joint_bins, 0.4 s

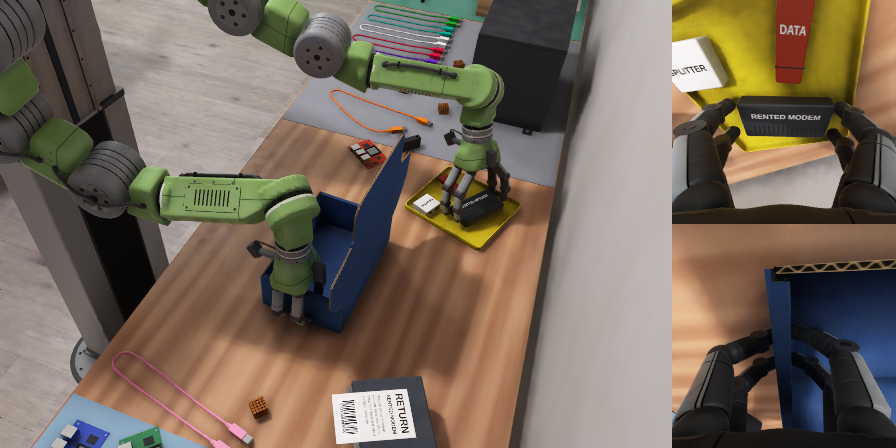R joints -12 -12 61 53 39 -121 -38, 518 -119 22, 8 -3 -100, -2 100 -3, 4, tips 19 -8 141, 18 12 143, -18 12 144, -18 -8 141. L joints 13 49 5 34 39 -94 -108, 713 293 28, 22 -15 -96, 53 85 -1, 110, tips 18 63 147, 18 -63 147, -18 -63 147, -18 63 147. Torso joints 754. Base. Camera 827 -660 891, -29 63 -72, 90 44 3

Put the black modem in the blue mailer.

128 128 128 128 128 128 128 0 128 128 128 128 128 128 128 128 128 128 128 128 127 132 125 124 125 131 127 223 128 128 128 128 128 128 128 128 128 128 128 128 128 128 128 128
